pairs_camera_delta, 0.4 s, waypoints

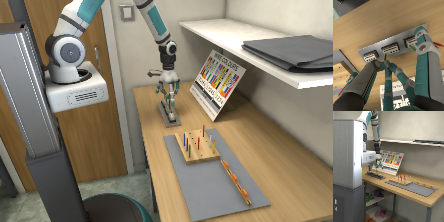R 16 -78 1215, 4 88 47, 89 -24 38, 1, tips 0 -6 146, 91 -29 145, 5 6 146, -7 9 146, -90 -29 144. Base. Camera 630, -4 -88 -48

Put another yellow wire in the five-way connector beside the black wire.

position x=-4 y=+11 z=+6 rotation rx=+0.6 ry=+0.2 rz=+0.4 grip=-1 thumb thumb_x=-1 thumb_y=+5 thumb_z=-3 index index_x=+0 index_y=+0 index_z=+0 middle middle_x=-2 middle_y=-1 middle_z=-1 ring ring_x=+6 ring_y=-9 ring_z=-6 little little_x=+0 little_y=+0 little_z=+1 | base forward=+0 left=-1 turn_left=+0.0
